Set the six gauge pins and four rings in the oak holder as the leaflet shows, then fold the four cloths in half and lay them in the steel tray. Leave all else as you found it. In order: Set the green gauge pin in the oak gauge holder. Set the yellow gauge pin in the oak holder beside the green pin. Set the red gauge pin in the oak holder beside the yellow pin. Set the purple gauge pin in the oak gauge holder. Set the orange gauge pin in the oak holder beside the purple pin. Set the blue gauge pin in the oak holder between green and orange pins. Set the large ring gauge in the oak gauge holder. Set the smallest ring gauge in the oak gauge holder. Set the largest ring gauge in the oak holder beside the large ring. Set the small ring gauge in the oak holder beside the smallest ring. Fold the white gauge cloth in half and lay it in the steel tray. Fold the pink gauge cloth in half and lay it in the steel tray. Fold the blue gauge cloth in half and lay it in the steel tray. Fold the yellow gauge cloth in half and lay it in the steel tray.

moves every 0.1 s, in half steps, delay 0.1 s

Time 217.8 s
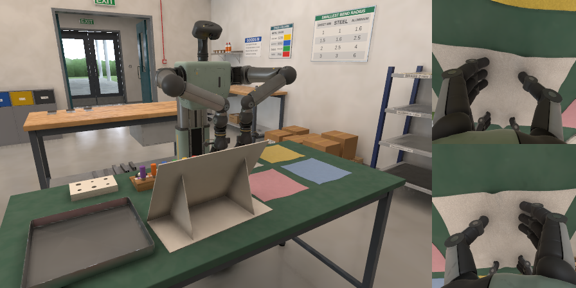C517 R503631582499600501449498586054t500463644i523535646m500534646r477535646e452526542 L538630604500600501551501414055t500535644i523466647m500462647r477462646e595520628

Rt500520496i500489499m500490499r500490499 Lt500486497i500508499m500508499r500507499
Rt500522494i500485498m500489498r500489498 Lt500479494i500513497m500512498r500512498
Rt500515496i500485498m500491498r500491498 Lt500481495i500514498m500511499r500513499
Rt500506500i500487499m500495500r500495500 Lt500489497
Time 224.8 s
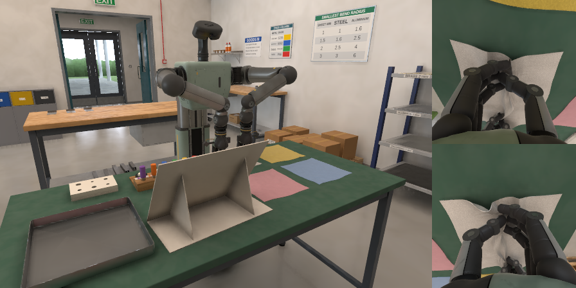C517 R503630582499600501449498586000t500496642i523499642m500513646r477503644e452525542 L538629603499600501551501414000t500497637i523501642m500488646r477498642e596520628

R499482502i500498499m500483494 L499482502i500502500m500514495
R499480502m500481493r500496498 L499482502t500492497m500516494r500502500
R499478502t500512493 L501480502i500502500r500502500
R501474502i500498500m500480492r500497499 L498476501t500492496m500517493e498476501
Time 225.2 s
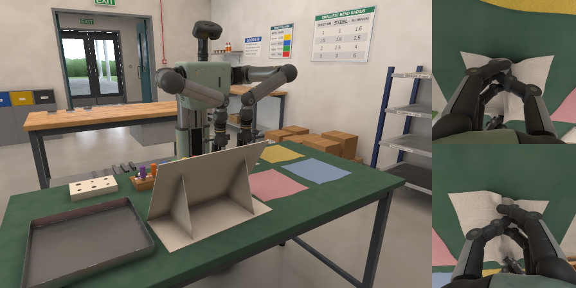C517 R503626582499600501449498586000t500503638i523497641m500515648r477498642e451523542 L538626603499600501551501414000t500495637i523502642m500487647r477502642e596518629

R501468502 L498468501t500492495i500502499m500518492r500502499e499472502
R498468501m500479492 L498468501t500491495i500502499m500519492r500502499
R498482501t500510494r500498499 L499482502t500493496i500501500m500518493r500501500
R499494502i500499499r500498499 L499494502t500500499i500497502m500514495r500497502
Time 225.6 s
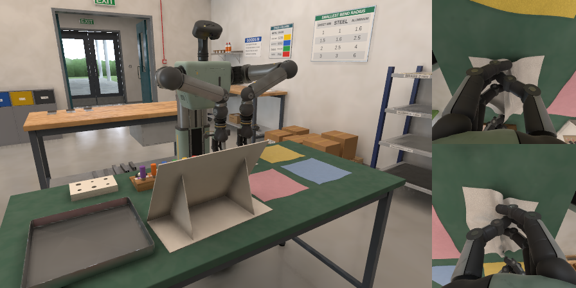C517 R503620582499600501449498586000t500504638i523496641m500515649r477497642e450519542 L538620603499600501551501414000t500494638i523504641m500487648r477504641e596512630

Rt500510494m500479491 Lt500505503i500494504m500510497r500494504
Ri500499500r500498500 Lt500511504i500491504m500506498r500492504
Lt500510504m500505499r500493503
hold
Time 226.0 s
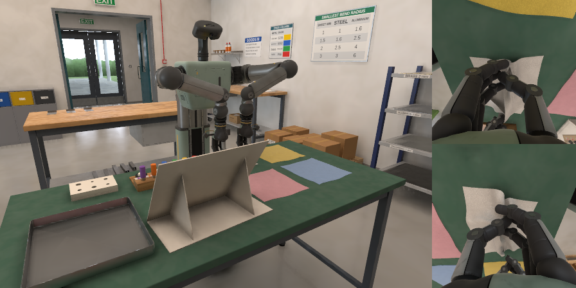C517 R503620582499600501449498586000t500504638i523495641m500515649r477496642e450518542 L538619603499600501551501414000t500499640i523498645m500488648r477498645e596512630

Rt500510494i500499500m500478491r500498499 Lr500498501
hold
Lt500503501i500498500m500501499r500498500
Rt500511494i500499500 Lt500506502i500496501m500499500r500496501
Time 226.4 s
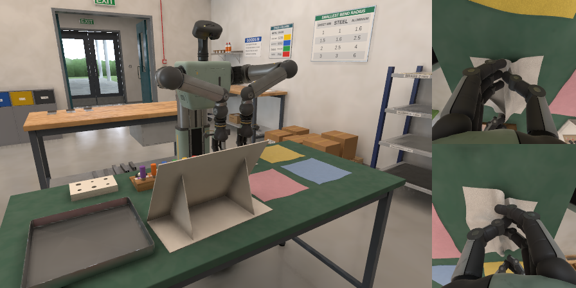C517 R503620582499600501449498586000t500505638i523494641m500512649r477494641e450518542 L538619603499600501551501414000t500505642i523495646m500491648r477495646e596512630

Rt500510494r500499500 Lt500508502i500494501m500497500r500494501
Rm500479491r500499500 Lm500497500
Rt500510494i500499500m500478491r500499500 Lt500504501
Rr500499500 Lt500503501i500497500m500498499r500497500
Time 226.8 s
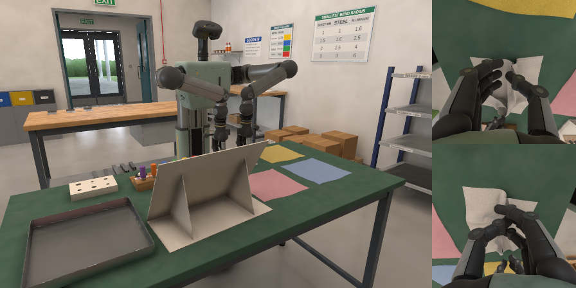C517 R503620582499600501449498586000t500506638i523493641m500513649r477493641e450518542 L538620603499600501551501414006t500512644i523490646m500488648r477490647e596512630

Ri500499500r500499500 L498500501t500504501i500497500m500497499r500497500
Rt500511493i500498499m500477490r500498499 L498500499t500502501m500499499
Rm500476490 Lt500505501i500495500m500496500r500495500
Rt500512493r500498500 L496498499t500502500i500498500m500498500r500498500
Ri500499500 L496500499t500505500i500495500m500495500r500495500
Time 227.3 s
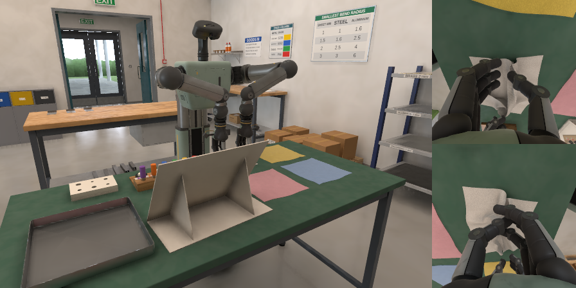C517 R503620582499600501449498586000t500506639i523492641m500514649r477492640e450518542 L538620603499600501551501414012t500516645i523486647m500486646r477486647e596512630

Ri500499500m500475490 L498500499t500501500i500499500m500499500r500499500
Rt500513492i500498500r500498500 L497500497t500504500i500496500m500496500r500496500
Rm500474489 Lt500502500i500499500m500499500r500498500
Rm500473489 L497500497t500505500i500495500m500495500r500495500
